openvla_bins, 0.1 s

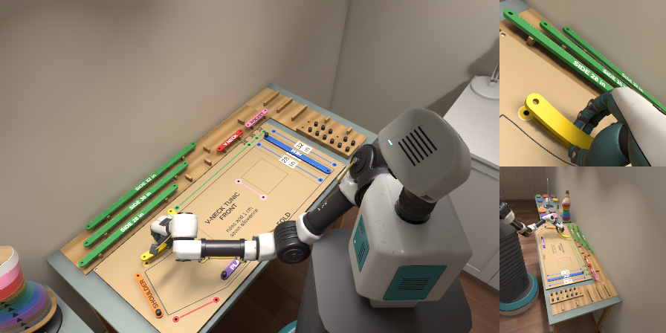R -279 249 1393, -3 65 76, -75 -52 41, 19, tips 15 29 124, 23 63 125, 6 63 125, -10 43 56, -22 42 51. Base. Camera 1248, 0 -66 -75

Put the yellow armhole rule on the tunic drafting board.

128 132 132 128 128 128 11 128 128 128 128 128 128 128 128 128 128 128 128 128 128 128 128 128 128
